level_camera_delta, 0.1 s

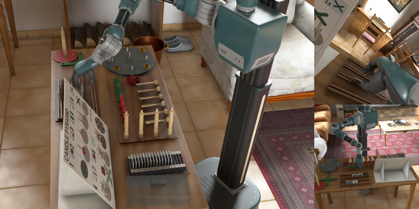R -257 1033 1379, -6 100 0, -99 -6 -14, 21, tips 15 29 124, 23 65 126, 6 64 125, -10 40 66, -21 39 60. Base. Camera 1155, 3 63 78, 100 -5 0

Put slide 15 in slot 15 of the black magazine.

R490529508499500501499t500500500i501500500m500500500r500500499l500500500 B500500500
